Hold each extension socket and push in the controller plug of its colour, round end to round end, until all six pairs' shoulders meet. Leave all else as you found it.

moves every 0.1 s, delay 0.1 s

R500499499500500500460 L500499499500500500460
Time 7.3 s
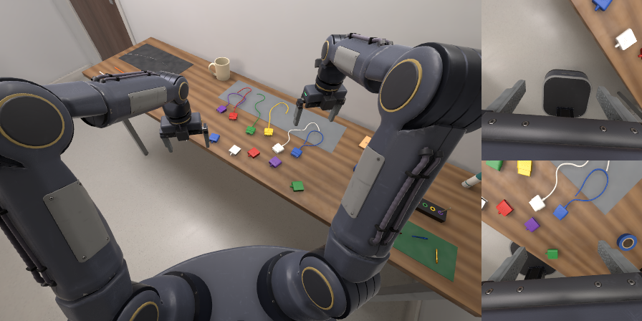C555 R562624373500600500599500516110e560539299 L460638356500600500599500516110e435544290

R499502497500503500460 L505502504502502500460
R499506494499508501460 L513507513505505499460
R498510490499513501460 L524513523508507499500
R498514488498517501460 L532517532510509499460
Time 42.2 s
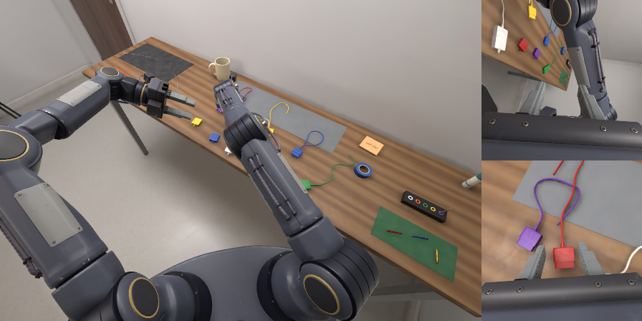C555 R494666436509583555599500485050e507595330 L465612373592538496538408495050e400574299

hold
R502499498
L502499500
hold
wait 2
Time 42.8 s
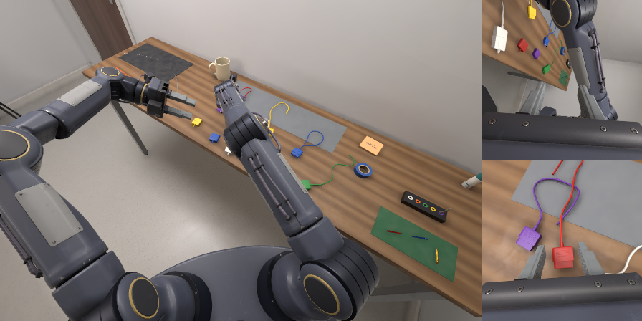C555 R494666436509583555599500485050e507594330 L466612373592538496538408495050e400574300

R501508499
R501516500
R501519500
R501515500
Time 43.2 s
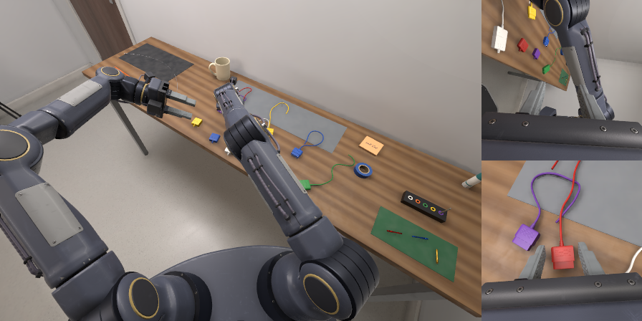C555 R494671436509583555599500485050e507597330 L466612373592538496538408495050e400574300

R501511498
R501506498
hold
hold
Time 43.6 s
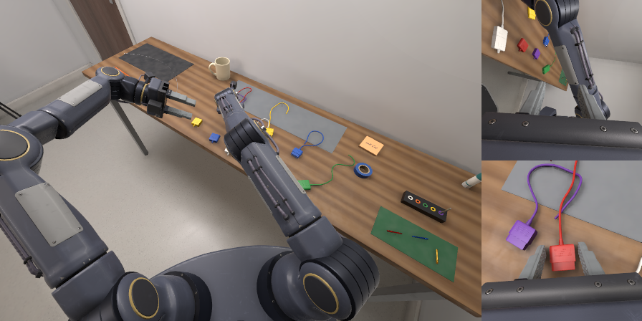C555 R494675436509583555599500485050e507600331 L466612373592538496538408495050e400574300

R501499499500500500477
hold
hold
hold
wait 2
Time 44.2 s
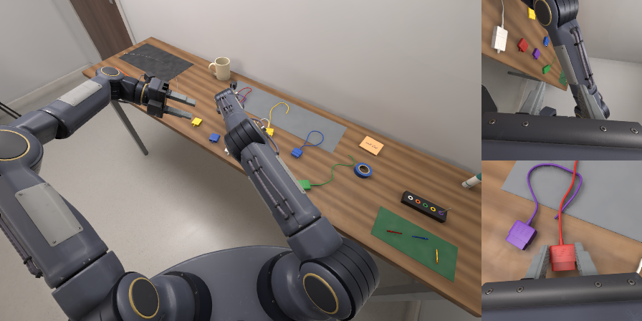C555 R494675436509583555599499485038e507600331 L466612373592538496538408495050e400574300

hold
hold
R503487498
R505473497
R507457495500502500500
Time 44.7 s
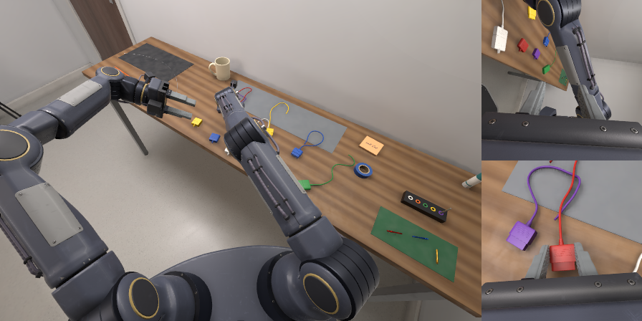C555 R495672436509583555599500485038e507599331 L466612373592538496538408495050e400574299

R509449494500504500500
R510444494500506500500
R510444494500507500500e501477491
R510443494500507500500e501480492
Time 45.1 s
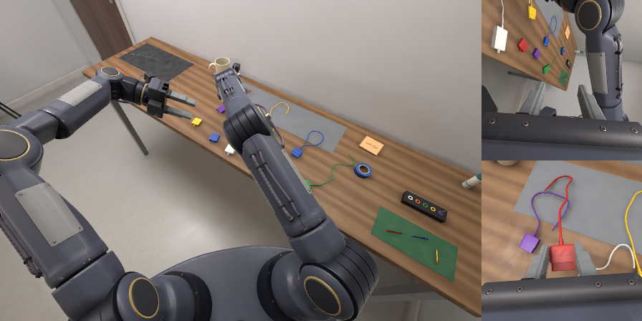C555 R498652434512583555598500479038e507586327 L466612373592538496538408495050e400574300

R511445494500507500500
R515446492500507500500
R521451488500507500500
R532462482500508500500
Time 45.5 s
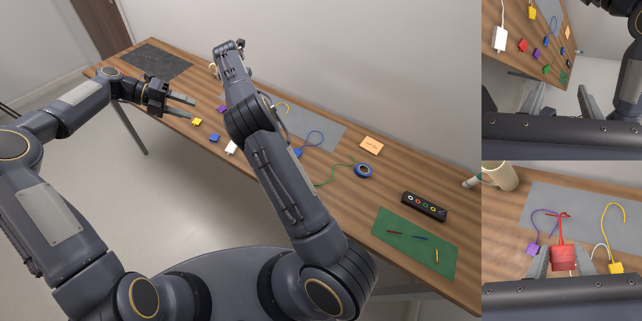C555 R503629431517583553595500470038e508576323 L466612373592538496538408495050e400574300

R542476477500508500500
R548488474500507500500
R550494473500507500500
R550497473500507500500
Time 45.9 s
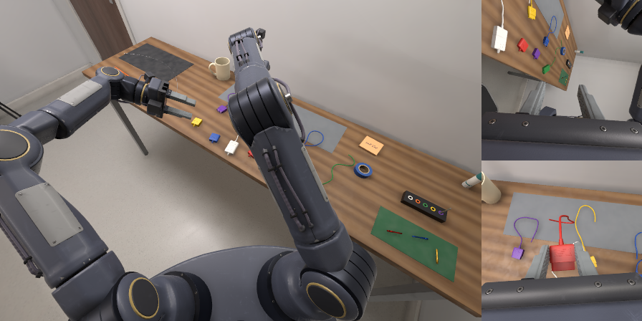C555 R520620422522583551592500460038e511562315 L466612374592538496538408495050e400574300

R549498473500507500500
R550497473500507499500
R551497472499508499500
R549497473499507500500e511486489
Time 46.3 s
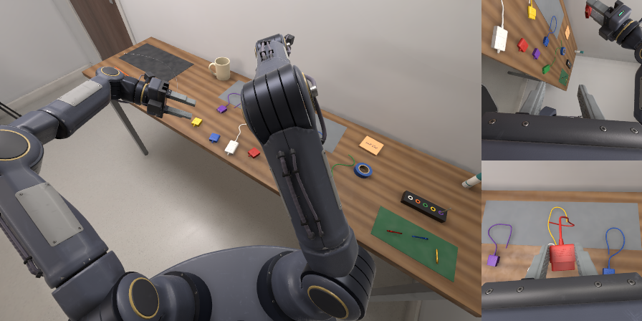C555 R541620411528583549587500451038e516551308 L466612374592538496538408495050e400574300

R549499473500507500500e511487490
R539511472500507500500
R524524473500508500500
R502536480500508500500
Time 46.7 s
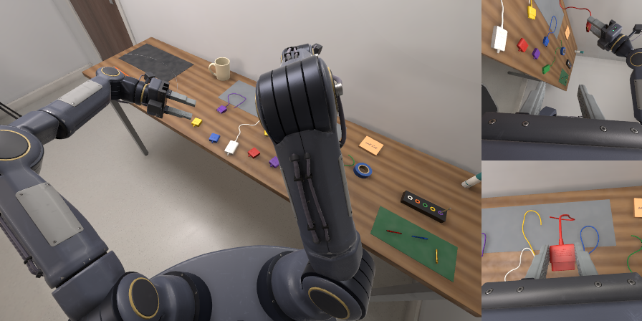C555 R558623400532583546582500442038e521546303 L466612374592538496538408495050e400574300

R483543488500507499500
R472547492500507499500 L500499499
R470547492500507500500
R471547492500507501500
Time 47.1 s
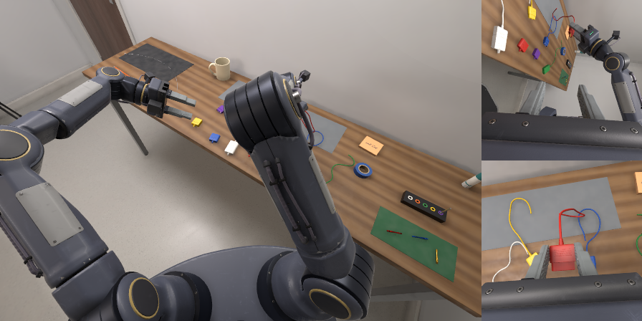C555 R551641395538583542575500434038e511552305 L466613374592538496538408495050e400574300

R471547493500507501500
R472548493500507500500
R475546494500506500500
R480543495500506500500
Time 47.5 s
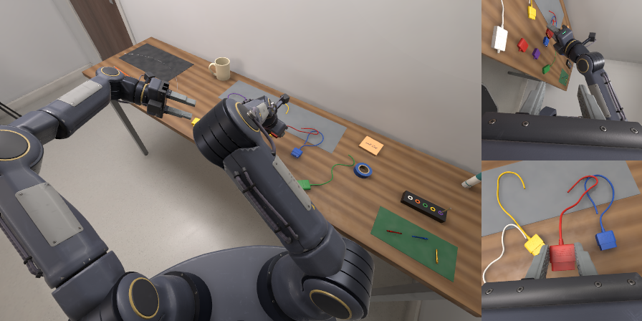C555 R540660393542583538568500426038e497566308 L466612374592538496538408495050e400574300

R487536496500505501500
R493525497
R497516498500500500512
R499507499500500500500
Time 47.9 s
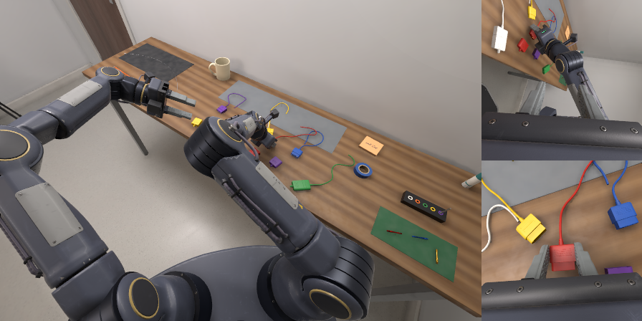C555 R534674392543583536564500423038e490579310 L466612374592538496538408495050e400574300

R500502499
hold
hold
hold
hold
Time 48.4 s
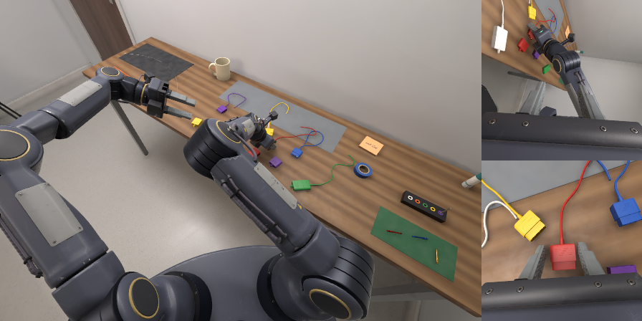C555 R534675392543583535564500423050e490580310 L466612374592538496538408495050e400574300

R501489499 L507506500504502503500
R501480499500500501500 L514513500508504507500
R501477499497500504500 L522521500511505511500
R501483499493500508500 L526525502512505512500
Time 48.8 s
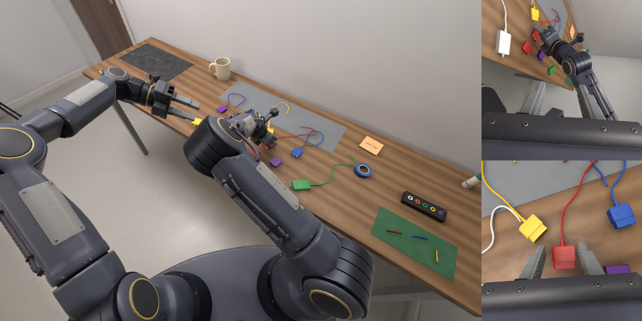C555 R534670392543583535564500423050e491577309 L469616374590544495543411487050e402574301

R500490499489500513500 L528528502513506513500
R500497499488500515500 L528528502513506513500
R500499498487500516500 L528528502514506513500
R500500498487500516500 L528528502514506513500
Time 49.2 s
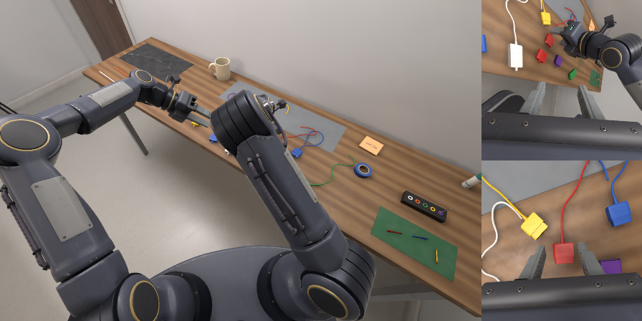C555 R534667391529593524564500423050e504567314 L479626375581558497555422470050e408572304

R500500499487500516500 L527528502513506513500
R500500498487500516500 L528529502513506513500e520500511
R499500498487500516500 L528529502514506513500
R499500498488500515500 L527528502514506513500
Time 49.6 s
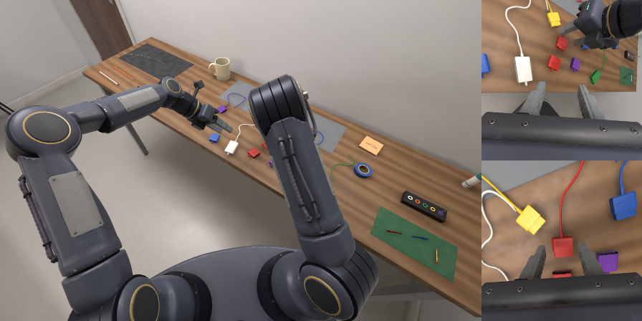C555 R533667391505600504564500423050e519565323 L491640376568573504565443449050e415571308

R499499498487500516500e528516519 L527528502513506513500
R499499498487500515500 L527528502513505513500
R499500499489500513500 L527527502513505512500
R499500498492500511500 L527528502514506513500
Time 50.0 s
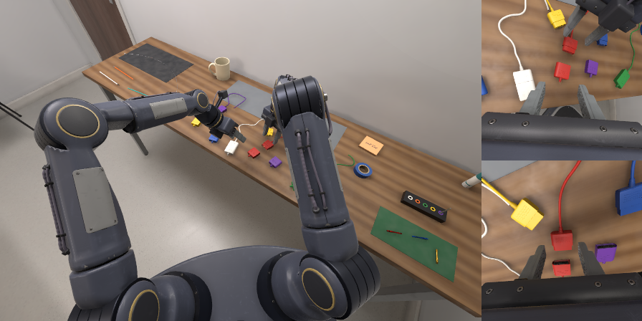C555 R532667391484598486564499423050e531570330 L503652378554583514568466435050e427569312

R500500498496500506500 L526528502513506513500
L526525502513506512500
L521521501512505510500
R499499499500500500500 L514514500509504508500
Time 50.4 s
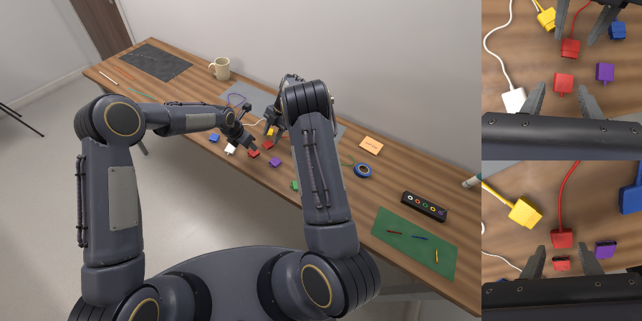C555 R532667390476595480564500423050e536574333 L513664379541588525565491425050e443569315

L506507500505502505500
hold
hold
hold
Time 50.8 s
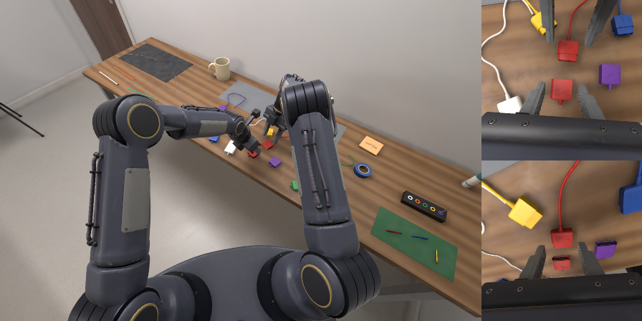C555 R532667391476595480564500423050e536574333 L516667379536588530563500423050e452568315

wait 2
R499499499 L499499498
hold
R498499499
L499500499
hold
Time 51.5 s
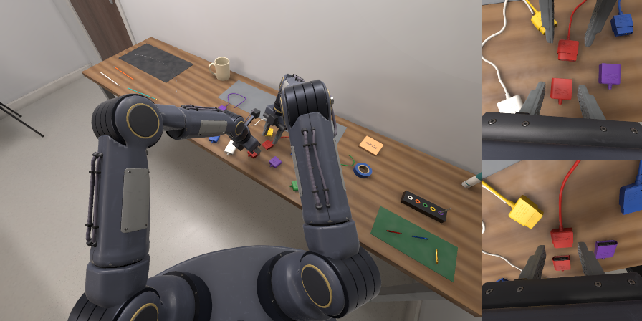C555 R532667391476595480564500423050e536574333 L516667379536588530564500423050e452568315

hold
R500508498 L500508499
R500516498500501500500 L500516499500499500500
R500519498 L500519499
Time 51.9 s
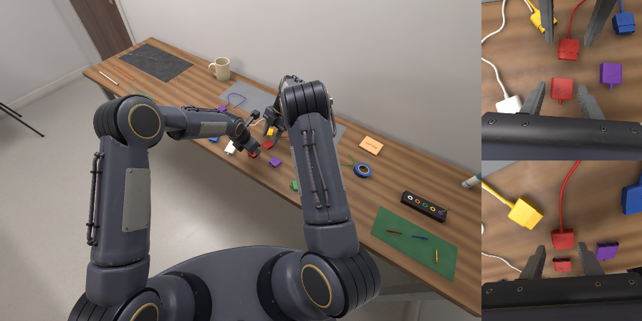C555 R532669391476595480564500423050e536575334 L516669379536588530564500423050e452569315

R501516498 L500515499
R500510498 L499510498
R500506499 L499506499
hold
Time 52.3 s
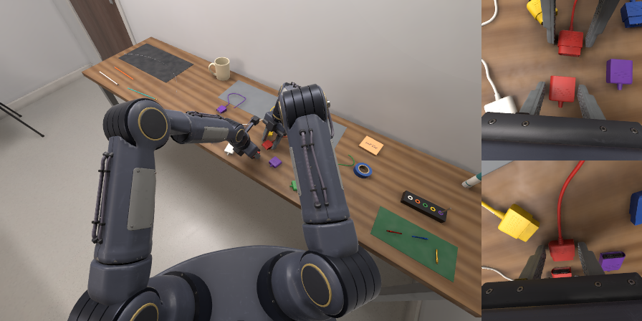C555 R532675390476595480563500422050e536578335 L516675379536588530564500423050e454572317

hold
hold
R499499499500500500477 L500499499500500500477
hold
hold
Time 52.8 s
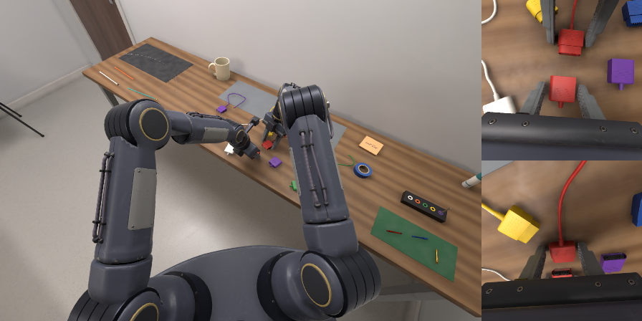C555 R532676390476595480563500423050e536579335 L516675379536588530564500423047e454573317

hold
hold
hold
hold
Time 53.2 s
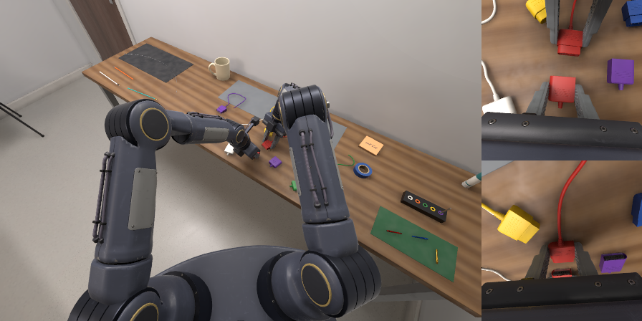C555 R532676390476595480563500422038e536579335 L516675379536588530564500423038e454573317

hold
R500493499 L499493499
R499487498 L499488498
R494484496 L498486497
R489486494 L497489497
R485491493500499500500 L496493497
